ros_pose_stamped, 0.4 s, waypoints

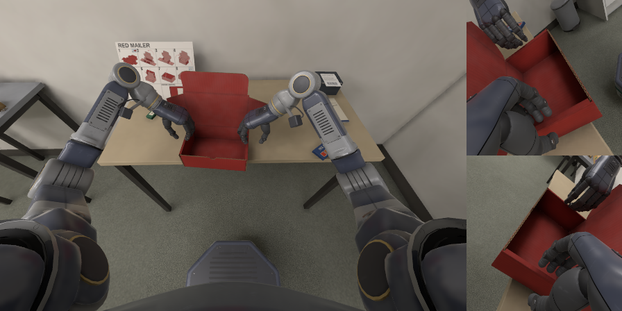R 486 -73 865, -4 0 -100, 8 100 -1, 39, tips 15 20 125, 21 74 125, 3 74 125, -13 75 122, -27 77 109. L 513 191 857, -5 1 -100, 4 100 0, 23, tips 15 -27 124, 21 -65 125, 4 -66 125, -13 -67 122, -27 -68 109. Base. Head 0 55. Camera 106 0 1318, 57 0 -82, 0 -100 0
right_pose: {position: {x: 0.4863, y: -0.0733, z: 0.8650}, orientation: {x: -0.038, y: -0.999, z: 0.002, w: 0.018}}
right_gripper: {position: 0.0395}
right_thumb: {thumb_x: 0.0147, thumb_y: 0.0196, thumb_z: 0.1248}
right_index: {index_x: 0.0211, index_y: 0.0739, index_z: 0.1252}
right_middle: {middle_x: 0.0035, middle_y: 0.0743, middle_z: 0.1255}
right_ring: {ring_x: -0.0126, ring_y: 0.0748, ring_z: 0.1215}
right_little: {little_x: -0.0275, little_y: 0.0765, little_z: 0.1091}
left_pose: {position: {x: 0.5129, y: 0.1905, z: 0.8571}, orientation: {x: -0.019, y: -0.999, z: -0.003, w: 0.025}}
left_gripper: {position: 0.0232}
left_thumb: {thumb_x: 0.0152, thumb_y: -0.0275, thumb_z: 0.1243}
left_index: {index_x: 0.0213, index_y: -0.0655, index_z: 0.1249}
left_middle: {middle_x: 0.0039, middle_y: -0.0658, middle_z: 0.1249}
left_ring: {ring_x: -0.0125, ring_y: -0.0669, ring_z: 0.1217}
left_little: {little_x: -0.0271, little_y: -0.0685, little_z: 0.1092}
base: {forward: 0.0000, left: 0.0000, turn_left: 0.000}
head: {pan: -0.002, tilt: 0.961}

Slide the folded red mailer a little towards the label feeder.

right_pose: {position: {x: 0.4870, y: -0.0510, z: 0.8278}, orientation: {x: -0.044, y: -0.999, z: 0.002, w: 0.011}}
right_gripper: {position: 0.0401}
right_thumb: {thumb_x: 0.0149, thumb_y: 0.0191, thumb_z: 0.1248}
right_index: {index_x: 0.0211, index_y: 0.0740, index_z: 0.1251}
right_middle: {middle_x: 0.0035, middle_y: 0.0747, middle_z: 0.1254}
right_ring: {ring_x: -0.0126, ring_y: 0.0754, ring_z: 0.1214}
right_little: {little_x: -0.0280, little_y: 0.0766, little_z: 0.1090}
left_pose: {position: {x: 0.5151, y: 0.1986, z: 0.8660}, orientation: {x: -0.028, y: -0.999, z: -0.003, w: 0.026}}
left_gripper: {position: 0.0229}
left_thumb: {thumb_x: 0.0147, thumb_y: -0.0280, thumb_z: 0.1236}
left_index: {index_x: 0.0214, index_y: -0.0652, index_z: 0.1249}
left_middle: {middle_x: 0.0039, middle_y: -0.0654, middle_z: 0.1251}
left_ring: {ring_x: -0.0129, ring_y: -0.0667, ring_z: 0.1212}
left_little: {little_x: -0.0272, little_y: -0.0681, little_z: 0.1093}
base: {forward: -0.0001, left: 0.0000, turn_left: 0.000}
